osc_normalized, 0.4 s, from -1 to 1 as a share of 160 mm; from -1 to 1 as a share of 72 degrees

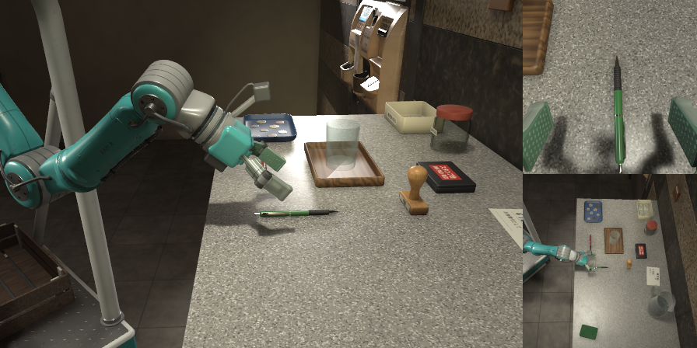R 1019 296 63, 54 56 -64, 72 -70 0, 96. Camera 1429 -182 360, -63 65 -41, 72 69 -2

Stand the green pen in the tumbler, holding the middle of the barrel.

[0.059, -0.062, -0.070, 0.004, -0.001, -0.010, -1.00]
